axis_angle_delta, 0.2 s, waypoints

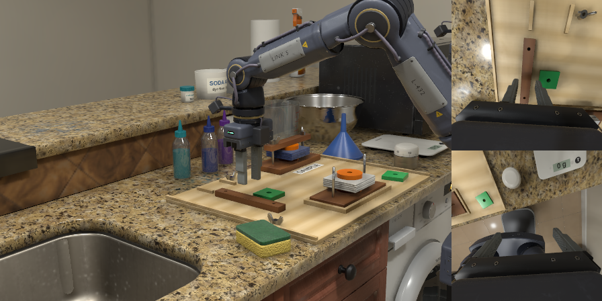R 315 -139 1125, 0 0 -100, 0 -100 0, 110. L 483 415 984, 0 0 -100, 17 -98 0, 35. Base. Camera -446 1192 1347, 77 -59 -24, -61 -79 -2

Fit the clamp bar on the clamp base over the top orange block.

right position: 0.0 0.0 0.0
left position: 0.1 0.2 -1.1; rotation: 0.59 -0.78 -0.21 0.4
base: 0.0 0.0 0.0
